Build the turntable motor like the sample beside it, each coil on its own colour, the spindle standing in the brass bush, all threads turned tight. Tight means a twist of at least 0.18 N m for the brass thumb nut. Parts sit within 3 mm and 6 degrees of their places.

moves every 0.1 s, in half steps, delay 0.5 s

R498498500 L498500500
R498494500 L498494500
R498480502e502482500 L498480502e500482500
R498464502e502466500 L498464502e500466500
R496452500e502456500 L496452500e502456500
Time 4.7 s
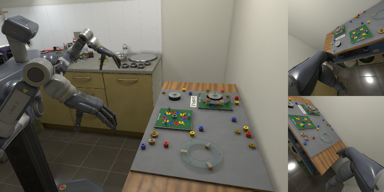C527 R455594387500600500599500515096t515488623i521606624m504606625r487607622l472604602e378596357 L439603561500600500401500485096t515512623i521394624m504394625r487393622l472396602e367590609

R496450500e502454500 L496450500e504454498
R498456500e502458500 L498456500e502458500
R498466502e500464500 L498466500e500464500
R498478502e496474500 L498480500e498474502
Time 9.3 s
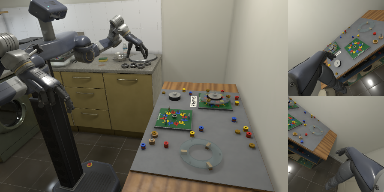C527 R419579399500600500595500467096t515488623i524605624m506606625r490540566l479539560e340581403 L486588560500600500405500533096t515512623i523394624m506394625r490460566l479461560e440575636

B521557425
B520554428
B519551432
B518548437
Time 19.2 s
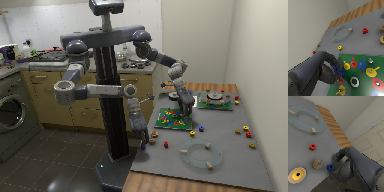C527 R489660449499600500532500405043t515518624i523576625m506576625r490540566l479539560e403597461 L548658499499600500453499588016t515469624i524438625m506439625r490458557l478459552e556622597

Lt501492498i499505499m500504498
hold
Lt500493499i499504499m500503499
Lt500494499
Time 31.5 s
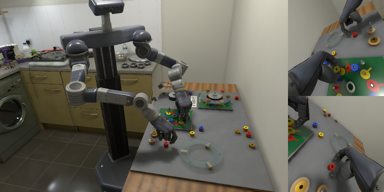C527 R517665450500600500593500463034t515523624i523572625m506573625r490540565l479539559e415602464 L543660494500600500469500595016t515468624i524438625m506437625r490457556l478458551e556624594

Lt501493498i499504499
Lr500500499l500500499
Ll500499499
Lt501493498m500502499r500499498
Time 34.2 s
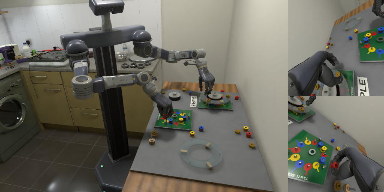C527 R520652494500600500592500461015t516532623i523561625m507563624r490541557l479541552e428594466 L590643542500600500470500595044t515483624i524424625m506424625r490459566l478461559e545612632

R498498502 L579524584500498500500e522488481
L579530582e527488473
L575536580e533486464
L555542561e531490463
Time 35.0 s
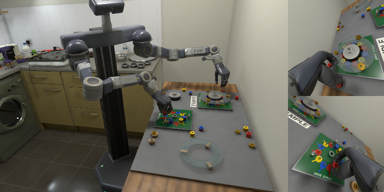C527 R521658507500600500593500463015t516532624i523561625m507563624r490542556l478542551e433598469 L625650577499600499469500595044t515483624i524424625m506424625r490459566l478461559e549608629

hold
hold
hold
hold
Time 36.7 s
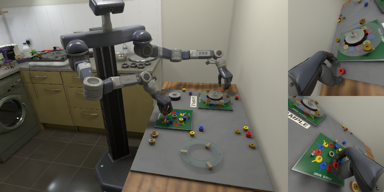C527 R521658507500600500593500463015t516532624i523561625m507563624r490542556l478542551e433598469 L633660585500600500468500595043t515483624i524424625m506424625r490459566l478461559e553608624

Lt500502501r500500501
R498502500 Lt500502500
R498500500
L498498500
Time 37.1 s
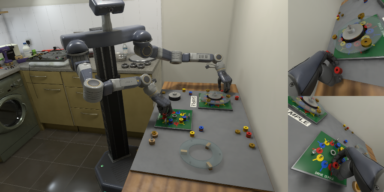C527 R520663507500600500593501463015t516532624i523561625m507563624r490542556l478542551e432601470 L633668585500600500468500595033t515476624i524428625m506428625r490460566l479461559e552612622

Rt500511497i499495498m499495498r500501500 Lt500495500i500504500m500503500
R498500502498502500500t500504499i500498499m500498499 L498498500500502498500m500510500
R498500502498504500500t500499500i500501500m500501500r500499500 L496498500500504498500t500495500i500504500m500506500
R498500502500504500500t500498500i500502500m501502500r500499500 L496498502500506500500t500495500i500505500m500504500
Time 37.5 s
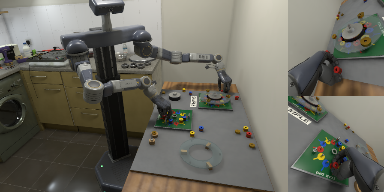C527 R520665507500600500593500463015t516532624i523561625m507563624r490542556l478542551e432602470 L633668585500600500468500595034t515478625i524428625m506428625r490460566l479461560e552612622

R498496500500504500500t500497500i500504500m500503500 Lt500496500m500502500
R496480500t500496500i500504500m500504500e504486498 L498496500500504500500t500499500i500502500m500500501
R494460499t500489500i500512500m500510500r500500503l500498504e501474494 L498496500500504500500t500495498i500502499m500503499r500500499l500500499
R483438490500502500500i500511501m500509501r500499503l500499503e488468486 L496496500500506500500t501489497i499504499m500506498r500500497l500500497
R468426478500504500500r500499507l501498506e470464478 L496494500t501483495i499508498m500509497l501500497
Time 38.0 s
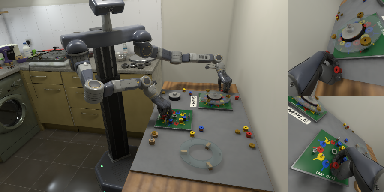C527 R520665507500600500592500461018t515530624i524562625m507564624r490542556l478542551e433602470 L633669585500600500470500595024t515473624i524433625m506435625r490460566l479461560e553612621

R448430462500506500500t500496500l500500503e449460472 L496474502m500509497r500500497
R430442449500508500500l500500503e427464469 L492450497r500500497l501499497
R418458442500510500500r500500502l500500502e411474471 L476432483m499509496
R415472437500510500500r500500502 L456424462500502500500t500486496r500500497
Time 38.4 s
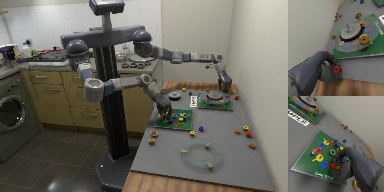C527 R520659507500600500592500460033t515523624i524571625m507572625r490541558l478541553e432597469 L633668585500600500474500596018t516469624i524437625m506436625r490460566l479461559e554611620

R417486438500510500500r500500502 L436430442t500487496i499505499m500508497r500500497l500500498e473496539
R422494442500508500500l501500501 L420442428498502500500t500488496l500500498e472504535
R439500454500506502500 L411458419498502500500t500489497i499504499m500507498r500499497l500500498e475510525
R461504471500504502500l501499501 L409470417500502500500t500490497m499506498l500499498e482510516
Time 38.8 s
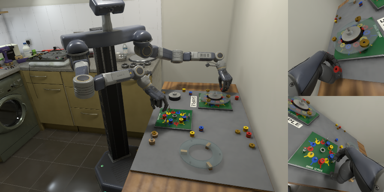C527 R510646499500600500590500456043t515518624i524576626m507576625r490540563l478540557e422591464 L633663584500600500475500597015t516468624i524438625m506437625r490460562l479461556e554609621

R481504488 L410478415500504502500t500491498i500503499e489510507
R492500497500502500500 L408484412498504502500t500493498i500502499m500505498r499499499e496510500
L408488414498504500500l500499499e501508494
L406492414500504500500t499494498r500499499e508508487
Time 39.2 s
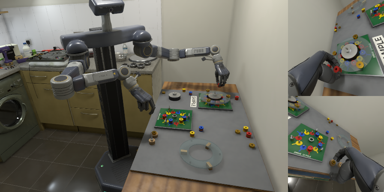C527 R492642485501600500586499449044t515517624i524576626m507576625r490540566l478540558e399589460 L620649572500600500476500597015t516468624i523438625m506437625r490460559l479460553e548609630

L404496414r500498499e515506480
R498500502 L406500414498502500500t500492498e519506472
L408506414498504500500t500489497i499503499m500506497e525508463
L408510414500504502500t501488497i499504499m500507497e530508451
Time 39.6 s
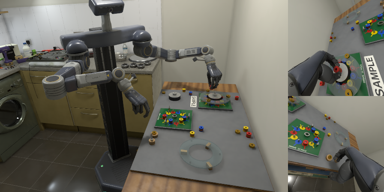C527 R487643481500600500585500447044t515517624i524576626m507576625r490540566l479539559e393589461 L600644553500600500478500598016t516468624i524438625m506437626r490459557l478459552e545611632

L408512414e533508442
L408516414498502500500t500487496i499505498m499508497e532510433
L407524416498504500500t500488496e529516423
L409528419500504500500t500489497i500504499m500507498e526518415
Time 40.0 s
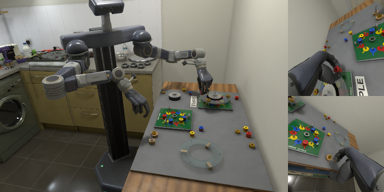C527 R487643481500600500585500447044t515517624i524576626m507576625r490540566l479539559e393589461 L580643534501600500480500598016t515469624i524438625m506437625r490457556l478458551e547612629

L413534421e519522410
L420540426498502500500t500488496i500505499m500508497e507526412
L438536444
L458526465t500490497i499503499m499507497
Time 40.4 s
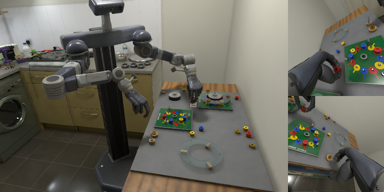C527 R487643481500600500585500447044t515517624i524576626m507576625r490540566l479539559e393589461 L560646515500600500483500598015t516468624i523438625m506437625r490457556l478458551e554614616

L480514485500500500500t500492498m500506498
L494504497
hold
hold
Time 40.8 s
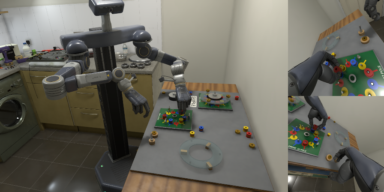C527 R487643481500600500585500447044t515517624i524576626m507576625r490540566l479539559e393589461 L539655495500600500485500599015t515468624i524438625m506437626r490457556l478458551e558620594

L498498502
hold
hold
hold
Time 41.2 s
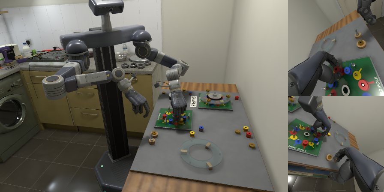C527 R487643481500600500585500447044t515517624i524576626m507576625r490540566l479539559e393589461 L535658492500600500485500599016t515469624i524438625m506437626r490457556l478458551e557622591

hold
Lt500492498i500502500
L500500502
L502500502
Lt500493498m500505498
Lt500494498i499501499
Lt500495499m500504498r500500501l500500501
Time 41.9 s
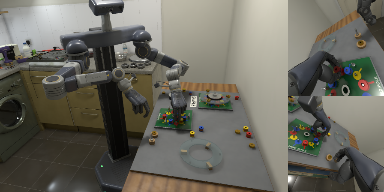C527 R487643481500600500585500447044t515517624i524576626m507576625r490540566l479539559e393589461 L535658492500600500485500599016t515469624i524438625m506437626r490457556l478458551e557622591

Lt500496499r500501501l501501501
L498504502496500502500t500492498i500502499m499505498
L498510504494500501500t501487496i500504499m499507497
L496514503496500502500t501486496i500505499m499508497r500499499
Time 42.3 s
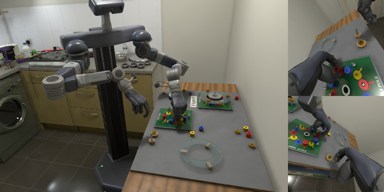C527 R487643481500600500585500447044t515517624i524576626m507576625r490540566l479539559e393589461 L536658492500600500485500599016t515469624i524438625m507437626r490457556l478458551e557622591

L496520502t501486496l500499499
L498522500
L500520502t500487496
Lt500489497
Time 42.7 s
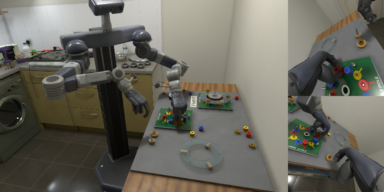C527 R487643481500600500585500447044t515517624i524576626m507576625r490540566l479539559e393589461 L536660492499600498485502599016t516469624i524438624m506437625r490458557l479459552e556623593

L498502502t500490497m500507497
Lt500491498i499503499
Lm500506498
Lt500493498i499502499m500504498
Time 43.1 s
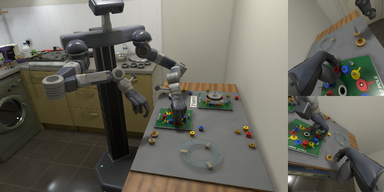C527 R487643481500600500585500447044t515517624i524576626m507576625r490540566l479539559e393589461 L535664492499600497485503599015t516468624i524439625m506437625r490457556l478458551e554626594

L500500502500498500500t500498500i500501500m500501500
L500500502498496500500t500501500i500499500m500499500
L498500500500496500500t500502500i501498500m500498500
L498496500500496500500t500503500i500497500m500497500
L500476502t500504500i500496500m500496500e511486493
L505456507t500511500i500488501m500489500r500502503l500502504
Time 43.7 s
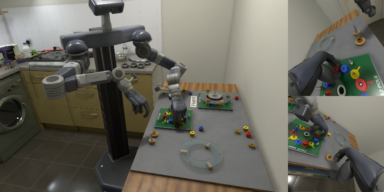C527 R487643481500600500585500447044t515517624i524576626m507576625r490540566l479539559e393589461 L535665492499600497485503599016t516469624i523438625m506437625r490457556l478458551e554626594

L530440520500500496500r500501503l500501503
L556432535499498494500i500492500r500502507l501502506
L577440550499498494500r500500504l500500503
L590456559501498494500t500502500r500500504l500500503e502464565
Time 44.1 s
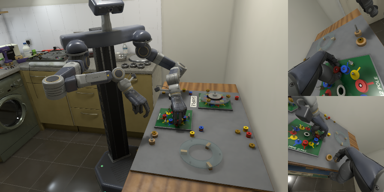C527 R487643481500600500585500447044t515517624i524576626m507576625r490540566l479539559e393589461 L535664492499600497482503598021t516472624i524436625m506434625r490457556l478458551e555626594

L597468562501496492500i500499500m501500500r500500502l500500502e494470568
L599476562499496492500r500500502e486478563
L599484560499496492500e483486556
L601490563499496492500r500501501l500500501e482488546
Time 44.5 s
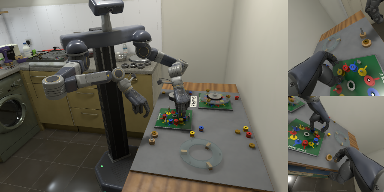C527 R487643481500600500585500447044t515517624i524576626m507576625r490540566l479539559e393589461 L545651497502600496481504598042t516481624i524425625m506424625r490459561l479460556e558618601

L601494563499496492500r500501501e483490538
L601496563499496492500e484494530
L601500563499496490500r500500501l501501501e487498523
L599504562501496490500e492498515
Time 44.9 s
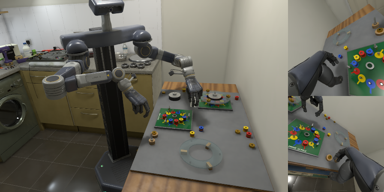C527 R487643481500600500585500447044t515517624i524576626m507576625r490540566l479539559e393589461 L567644511508600496479506598044t515483624i524424625m507424625r490459564l478460558e555613616

L599508562501496492500e495498507
L599512562499498492500e498500502
L599516560499498490500e503502494
L598520560501496490500e508502487
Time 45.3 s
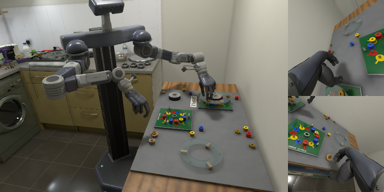C527 R487643481500600500585500447044t515517624i524576626m507576625r490540566l479539559e393589461 L587644523513599495477507597044t515483624i524424625m507424625r490460565l478460559e552612622

L596524560501496490500e512502481
L596528560501496490500e515502474
L592534557501498492500e518500466
L584540552499498492500e523498460
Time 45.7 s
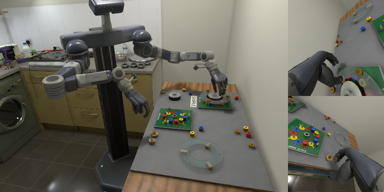C527 R487643481500600500585500447044t515517624i524576626m507576625r490540566l479539559e393589461 L613646538520598496475509596044t515483624i524424625m507424625r490460566l479461560e550612624

L564536540e519500462
L541524529501498494500
L518512514
hold
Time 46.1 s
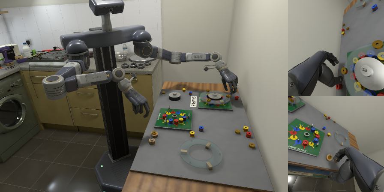C527 R487643481500600500585500447044t515517624i524576626m507576625r490540566l479539559e393589461 L633651550525597497473510596044t515483624i524424625m507424625r490460566l479461560e553612621

hold
hold
L498498502
hold
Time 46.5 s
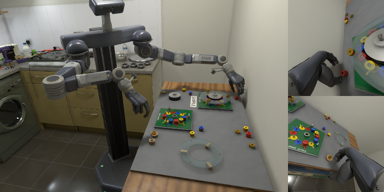C527 R487643481500600500585500447044t515517624i524576626m507576625r490540566l479539559e393589461 L648659559529596496472512595044t515483624i524424625m507424625r490460566l479461560e557612613

hold
hold
hold
hold
L494496501
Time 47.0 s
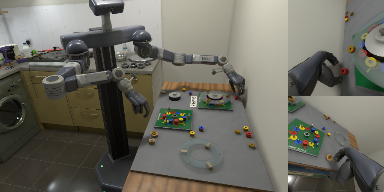C527 R487643481500600500585500447044t515517624i524576626m507576625r490540566l479539559e393589461 L649660559530595497472512595044t515483624i524424625m507424625r490460566l479461560e557612613

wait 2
L498498500
hold
R500498500500498500500 L498500500t500496500i500504500m500504500
R516500498498492500500 L496514502t500488500i500512500m500512500
R539500493494484499500 L496530502m500512500
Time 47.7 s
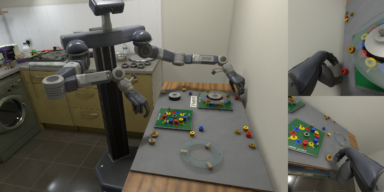C527 R487643481500600500585500447044t515517624i524576626m507576625r490540566l479539559e393589461 L648659559530595497472512595044t515483624i524424625m507424625r490460566l479461560e557612613

R566504488490474501500 L496536500t500495500i500504500m500504500
R588508484488466501500e570496500 L498532500t500495499i499502500m499502499r500500499l500500499
R601512482486460498500e572494503 L498518502500502500500t499498500i500503500m500503500r499500500l500500499
R605516480486458496500e574500507 L498504502500504500500t500497499i500502499m500503499
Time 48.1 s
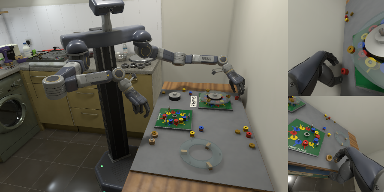C527 R488643481500600499586500448044t515517624i524576626m507576625r490540566l479539559e393589461 L649660559530595497472512595040t516481624i524426625m507426625r490460566l479461560e557612613

R605518482487458494500e575512513 L496496502500504500500t500492498i499504499m500505499r500500498l500499498
R603520482487458494500e578520520 L496496502500504500500t501490497i499504499m500504498r500500497l501500497
R603526480485458492500e579526526 L496496500500504498500t500495499i500502500m500502500l501500497
R601532480487458490500e579536532 L496494500500504500500t500495499i500503499m500503499r500500497l501499498
